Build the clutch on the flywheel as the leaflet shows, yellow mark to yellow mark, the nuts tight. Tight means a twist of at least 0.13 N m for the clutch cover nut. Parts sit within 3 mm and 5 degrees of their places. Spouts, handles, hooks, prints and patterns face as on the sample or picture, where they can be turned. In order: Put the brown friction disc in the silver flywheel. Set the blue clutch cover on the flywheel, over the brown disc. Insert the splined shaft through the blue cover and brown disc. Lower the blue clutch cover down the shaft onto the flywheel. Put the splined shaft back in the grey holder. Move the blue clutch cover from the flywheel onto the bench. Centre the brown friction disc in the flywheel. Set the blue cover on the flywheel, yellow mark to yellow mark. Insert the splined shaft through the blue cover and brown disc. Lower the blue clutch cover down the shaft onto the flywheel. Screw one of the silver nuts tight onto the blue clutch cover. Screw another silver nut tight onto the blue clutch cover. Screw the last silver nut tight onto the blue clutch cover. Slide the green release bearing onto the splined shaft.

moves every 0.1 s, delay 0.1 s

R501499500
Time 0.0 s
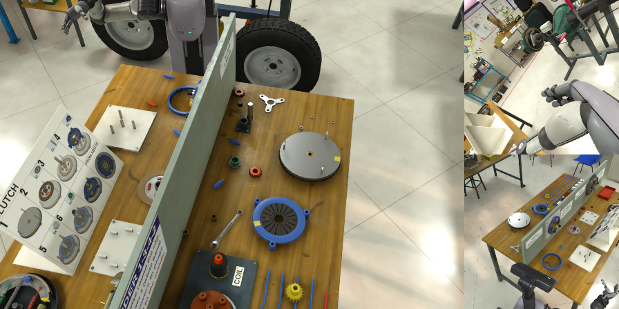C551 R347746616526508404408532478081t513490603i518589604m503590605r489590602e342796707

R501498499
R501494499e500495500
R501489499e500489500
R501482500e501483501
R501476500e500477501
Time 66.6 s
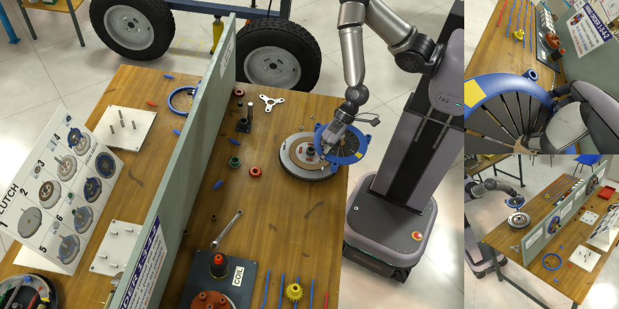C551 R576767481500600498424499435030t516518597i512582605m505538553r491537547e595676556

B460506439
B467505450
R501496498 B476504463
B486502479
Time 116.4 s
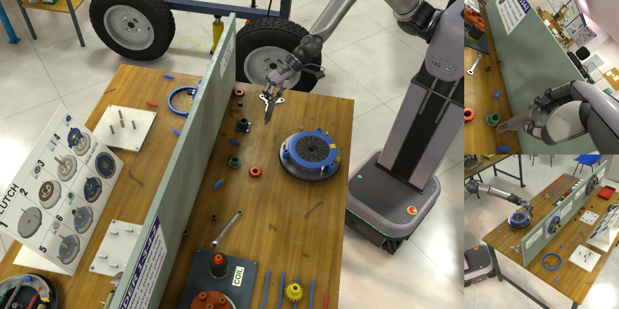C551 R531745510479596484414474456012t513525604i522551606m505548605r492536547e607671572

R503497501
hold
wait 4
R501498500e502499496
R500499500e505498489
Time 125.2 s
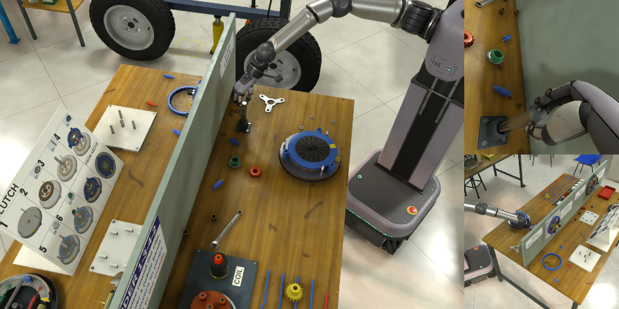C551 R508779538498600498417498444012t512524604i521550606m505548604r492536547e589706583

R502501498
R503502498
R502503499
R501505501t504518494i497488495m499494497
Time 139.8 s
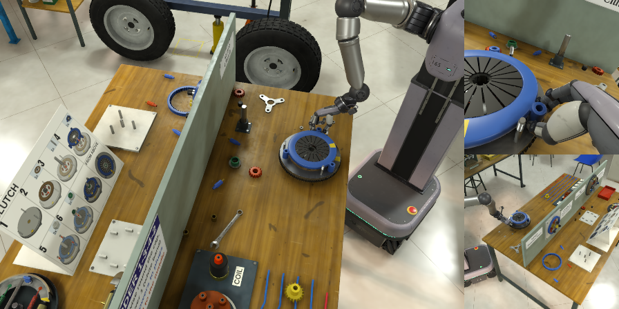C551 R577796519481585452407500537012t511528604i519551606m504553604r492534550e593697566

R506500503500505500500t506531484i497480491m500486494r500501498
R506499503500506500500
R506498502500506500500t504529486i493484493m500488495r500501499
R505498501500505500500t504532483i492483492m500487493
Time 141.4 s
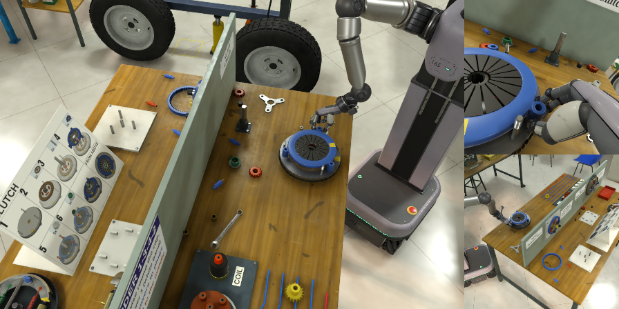C551 R578795520481588457409500541012t512529603i521552606m503554604r492536547e594695565

R500478496510500496500
R500477495510499495500
R500474495511499495500
R499474494511500495500
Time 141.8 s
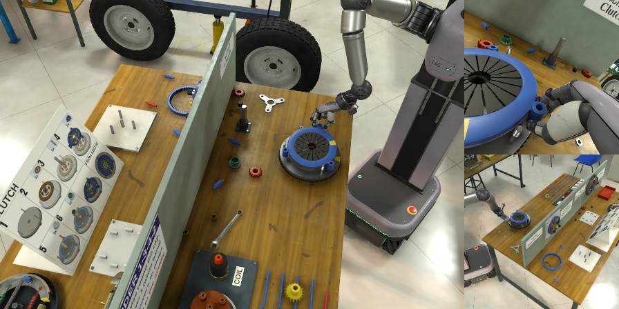C551 R578790519486593467409500541011t512529603i521552606m503554604r492536547e597688564

R499475493511501496500
R500477492510501496500
hold
hold
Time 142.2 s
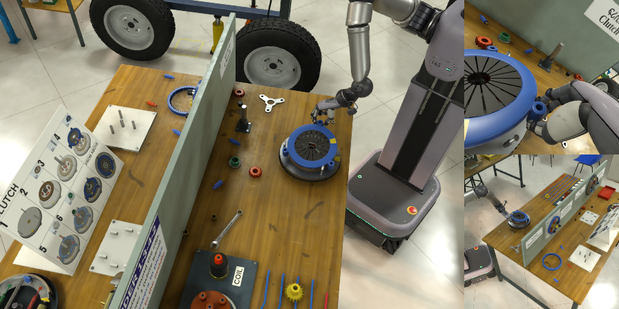C551 R577784518490597478409500542011t512529603i521552606m503554604r492536547e601682562

R501493498t506530485m502485492
hold
hold
hold
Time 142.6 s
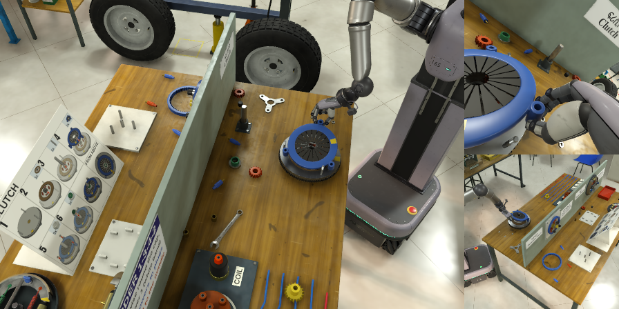C551 R577783517491597479409500542013t513527604i521552606m506553603r492536547e601682562

R505496497500503500500i496477489m499487494
R508496494500506500500
R511496493500508500500
R513496492500509500500
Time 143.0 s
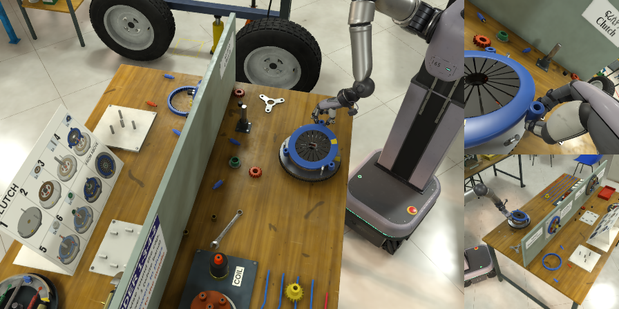C551 R579783517490597480411500546013t513527604i519552606m506553603r492536547e602682560

R513497493500510500500
R513497494500510500500
R512497494499510500500
R511497494499508501500t504532484i498478490
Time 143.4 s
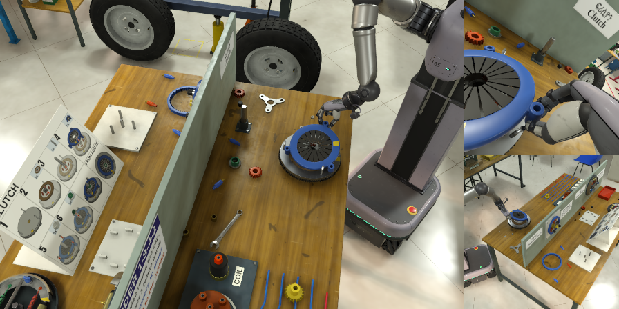C551 R583783515488598482418500557013t512527604i518552606m505553603r492536547e603682556

hold
R505498495
R503497496499501500500
hold
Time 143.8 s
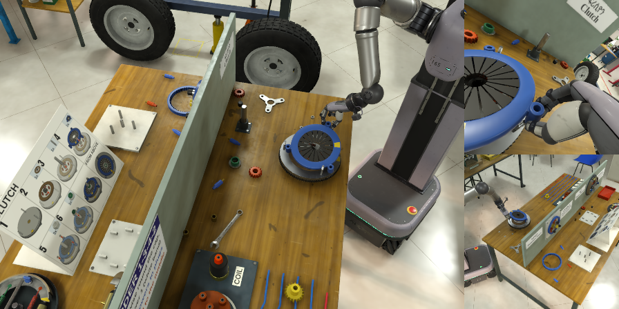C551 R584783515486598483420499560013t512527604i519552606m505553603r492536547e604683555

hold
R501497497
hold
R501499498
R501499499
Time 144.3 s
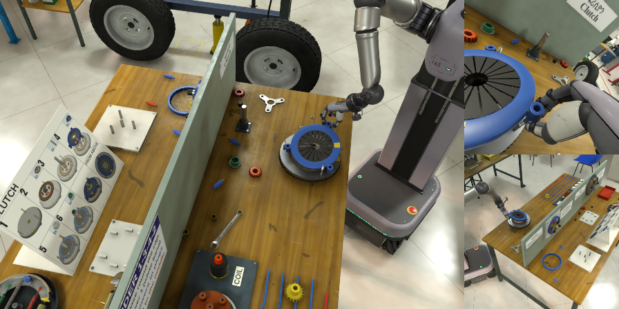C551 R584783515487598483420500560013t512527604i519552606m505553603r492536547e604683554

R501500500
R501500500
hold
hold
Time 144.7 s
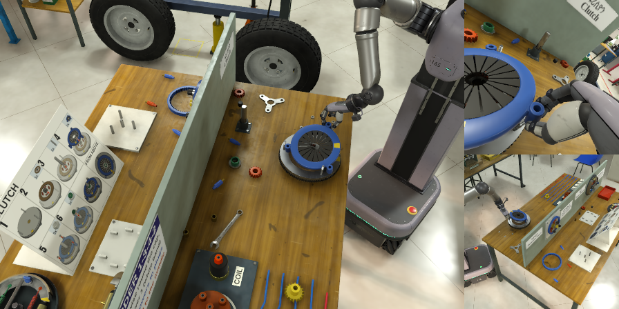C551 R584784515486597482420500560013t512527604i519552606m506553603r492536547e603683554

R501502499t503525489i498483493m499490496
Rt501509497i499494498m500497499
Rt500499500i499501500m500501500
Rt500498500i499502500m500503501
Rt500497500i499503500m500504501
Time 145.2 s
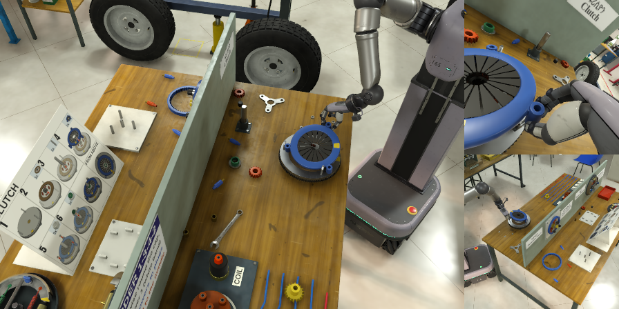C551 R584784514486597482420500560017t513525604i520554606m505554603r492536547e603684554

R501500500t500496500i500504500m500505501
Rt500491500i500511499m500510501r500499504
Ri500508499m500508501r500498505
Rt500495500i500505499m500503501r500498507
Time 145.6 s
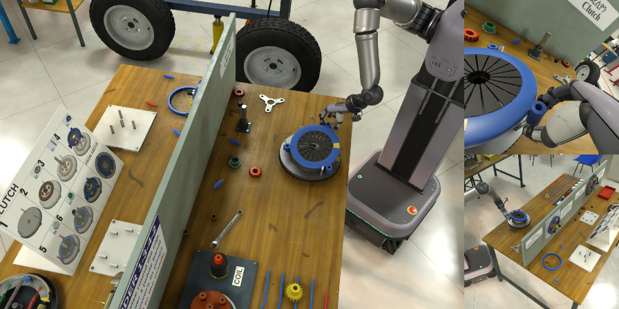C551 R584784515487597482420500560032t512518604i519563606m505563605r492535550e603684554

hold
Ri500499500m500499500r500500503
Rr500500502
R501497500
R502489502
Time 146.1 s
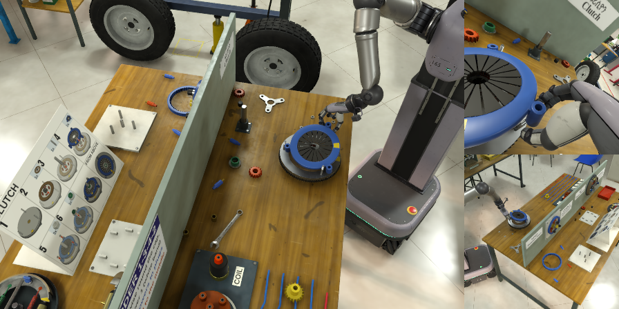C551 R584784515487597482420500560034t512516604i519563605m505562605r492534555e603684554

R504480504
R505473505
R505470505
R505466504
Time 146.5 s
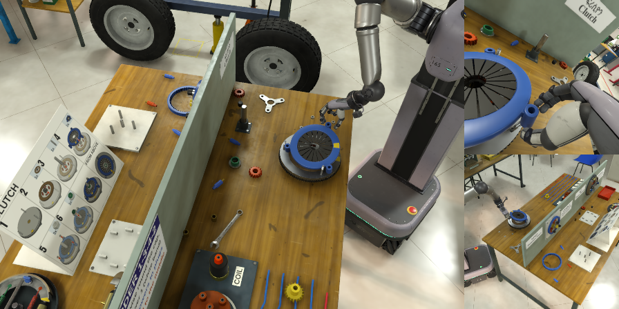C551 R585778516487597482420500560034t512516604i519562605m505562605r492534555e605679559

R504465503
R503473502
hold
hold
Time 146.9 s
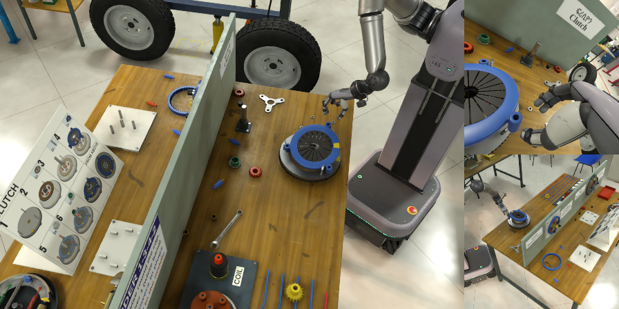C551 R586769517487597482420500560034t512516604i519562605m505562605r492534555e607674564

hold
hold
R501499500
Rt500497501i500504501m500497499
Rt500489502i498513502m499486490
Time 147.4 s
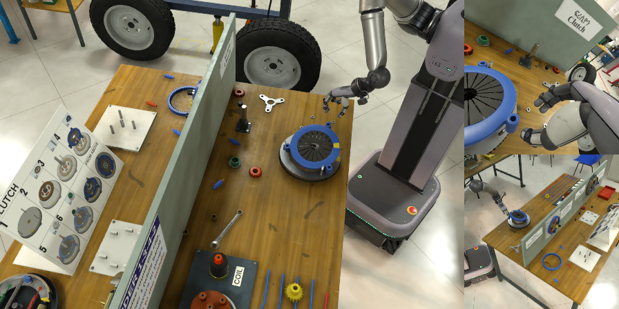C551 R586768517487597482420500560035t512515604i519563606m505562605r492534555e607674564

Rt500481500i496521500m499475473
Rt500478498i495521497m500479465
Rt500483497i495514496m501489470
Ri497507498m501498486
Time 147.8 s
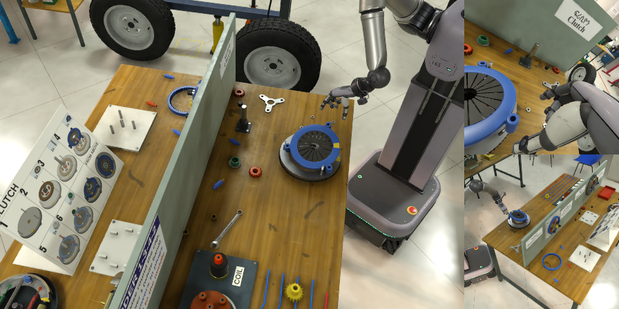C551 R586768517487597482420500560056t512493604i514586604m505537570r492534555e607674564

Rm500499494
Rm500500497
Rm500500497
R500493498501496500500
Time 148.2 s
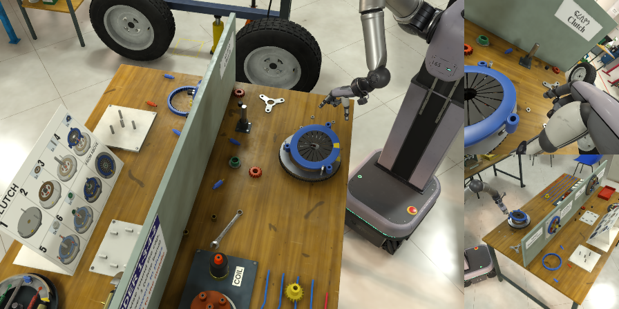C551 R586768517487597482420500560061t512489603i513589604m505537563r492534555e607674564

R497483495504489500500
R494474491507483499500
R492469489508479499500
R490468486509477499500
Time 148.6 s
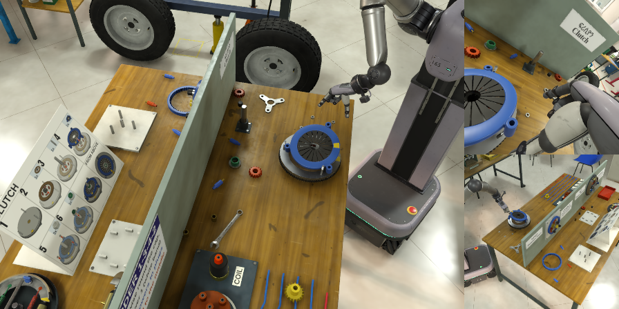C551 R584762515490598486412498547061t512489603i513589604m505537563r492534555e608671567

R488469484509476499500
R486471481508476498500
R485474479508476497500
R483478476507476497500
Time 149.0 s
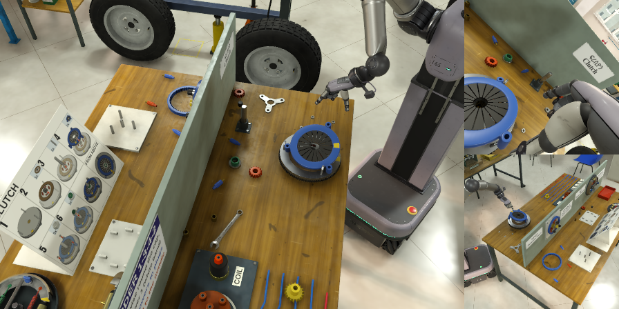C551 R579752509496600494402497519061t512489603i513589604m505537563r492534555e609669571

R481483474507476497500
R480490472507476496500
R480497471507476496500
R481505471506476495500
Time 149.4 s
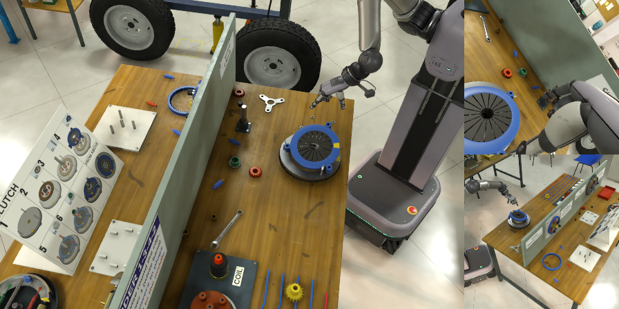C551 R574749502500600500400500496061t512489603i513589604m505537563r492534555e607672570

R482511472506475495500
R483517474505475495500
R484521477505476495500
R486525479504476494500
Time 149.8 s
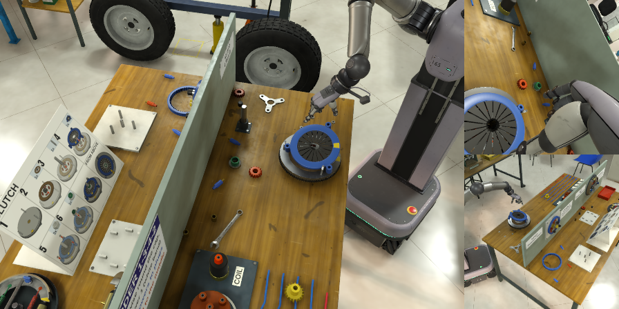C551 R568754493506600507405507470061t512489603i513589604m505537563r492534555e602679566

R488527481504476493500
R490529482504476493500
R490531485504476493500
R492532486503476492500
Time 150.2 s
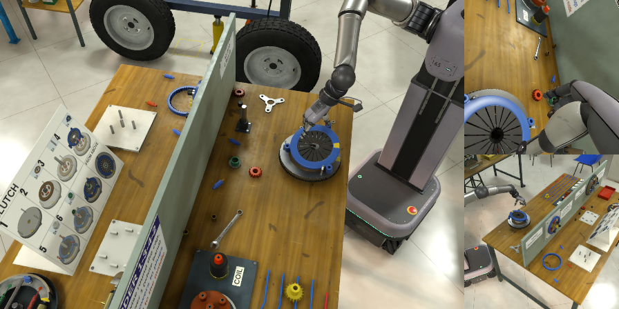C551 R564763488511598514417517447061t512489603i513589604m505537563r492534555e598688562

R493533488503477491500
R494533489503477491500
R495534490503477491500
R497528492502480492500
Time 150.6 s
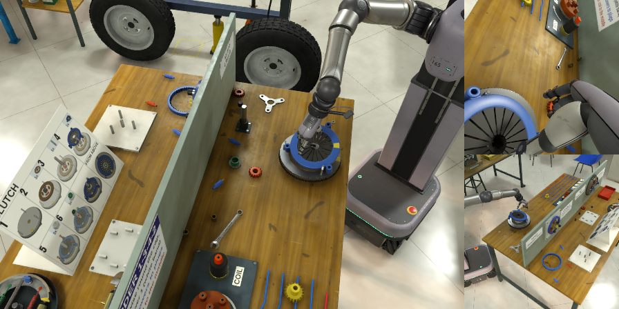C551 R562773484516596521435527429061t512489603i513589604m505537563r492534555e594700558

R499518495501487495500
R500508498
hold
hold
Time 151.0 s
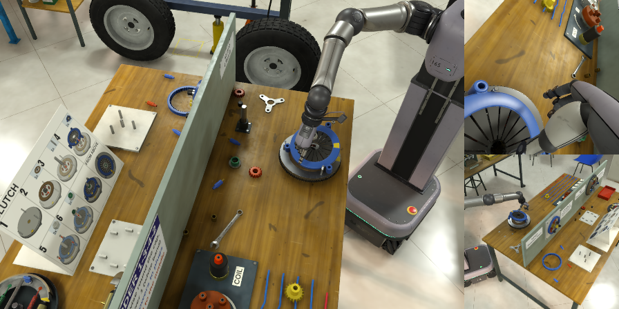C551 R561778483518595524445530422061t512489603i513589604m505537563r492534555e594706556

hold
R502509502
R503519504
R505527506
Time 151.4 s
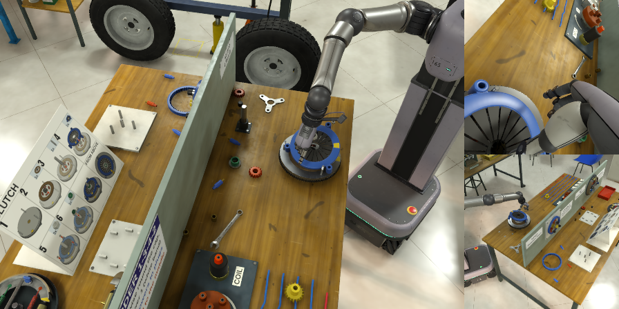C551 R561780483518595524445530422061t512489603i513589604m505537563r492534555e594707556

R505528506
R505525505
R505522505
R505519505
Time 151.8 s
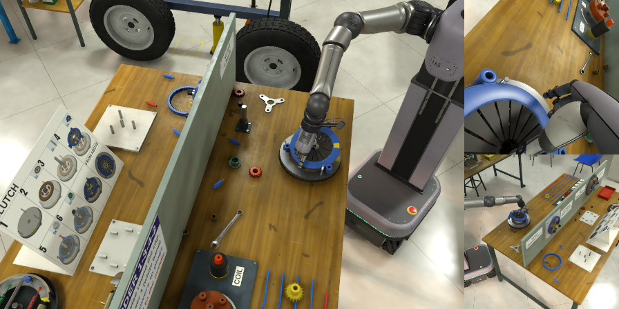C551 R562789485518595524445530422061t512489603i513589604m505537563r492534555e593710556

R505517505
R504512503
hold
hold
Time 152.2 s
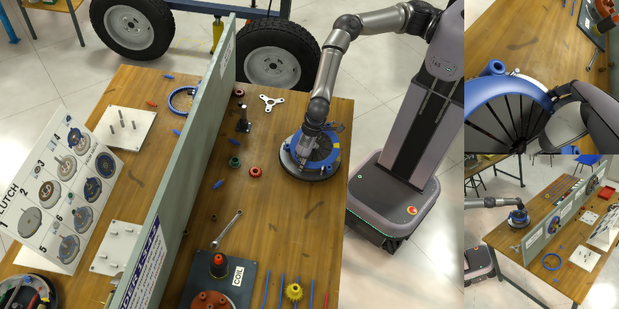C551 R563794486518595524445530422061t512489603i513589604m505537563r492534555e593712557

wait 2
Rt501509500i500495501
Rt500510499
Rt500509498i499495501
Rt500507494i500493496
hold
Rt500505494
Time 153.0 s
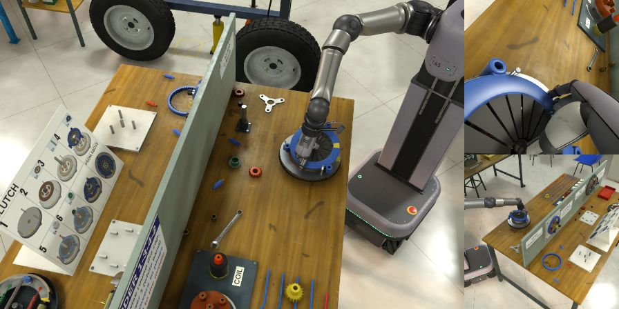C551 R563794486518595524445530422043t513503599i513579602m505537563r492534555e593712557

Rt500505493i500502502
Rt500506494
Rt500505500i500493501
Rt501514500i502474495m500500498r500500498
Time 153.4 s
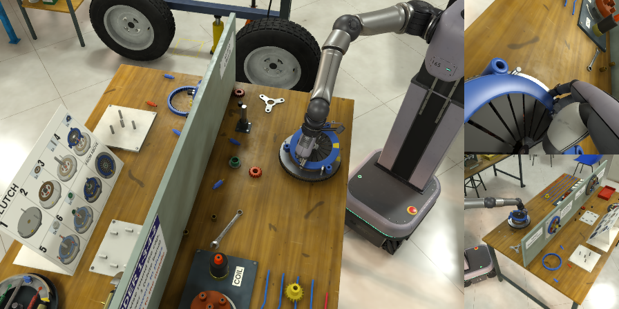C551 R563794486518595524444530422038t513508593i513581604m505537563r492534555e593712557

Rt502524497i503461489m500500497
Rt503528494i504462488r500500497
Ri503466490m500500497
Rt503525493r500500498
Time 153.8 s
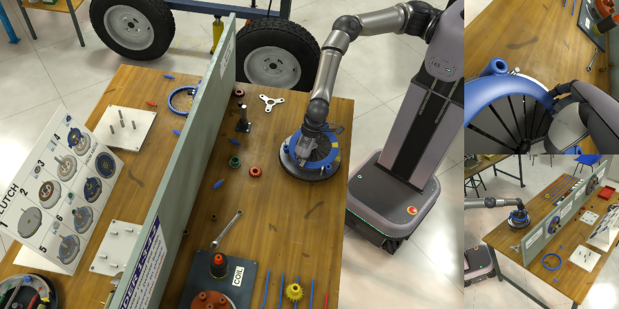C551 R563795486517596524444529422029t512513595i514572601m505537560r492534552e593712557

R504496501501500499500r500500498
Rm500500497r500500498
hold
Rr500500498
